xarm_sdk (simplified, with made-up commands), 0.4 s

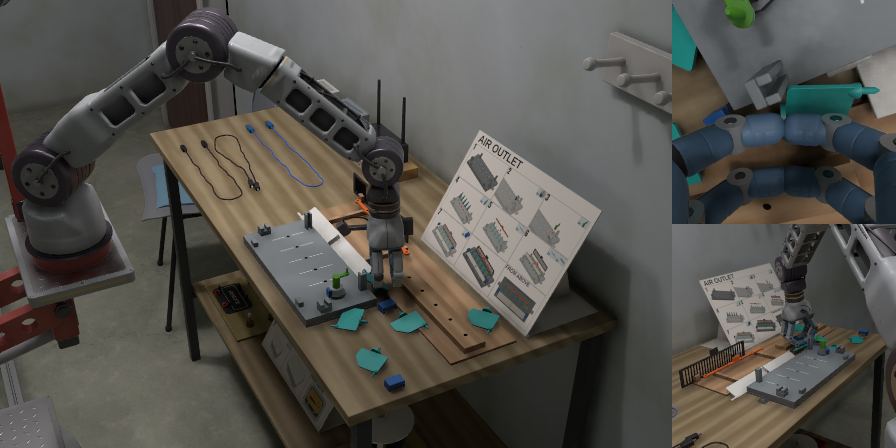R 830 -415 28, -2 -12 -99, 39 91 -12, 0, tips 19 -6 130, 18 7 130, -18 5 129, -18 -5 129. Base. Camera 175 -1574 980, 36 77 -52, 90 -44 -1
arm.set_servo_cartesian([830.2, -415.4, 27.6, -173.1, 1.6, 157.2])
arm.set_gripper_position(0)
arm.move_thumb(19.3, -6.5, 129.7)
arm.move_index(18.4, 7.2, 130.2)
arm.move_middle(-18.4, 4.8, 128.7)
arm.move_ring(-18.4, -5.4, 128.9)
base.move(0.0, 0.0, 0.0)

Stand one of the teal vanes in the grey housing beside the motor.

arm.set_servo_cartesian([828.9, -416.1, 35.5, -173.1, 1.6, 157.4])
arm.move_thumb(18.2, 6.7, 120.4)
arm.move_index(18.4, -16.6, 111.2)
arm.move_middle(-18.4, -16.0, 113.5)
arm.move_ring(-18.4, 15.4, 112.0)
base.move(0.0, -0.1, 0.0)
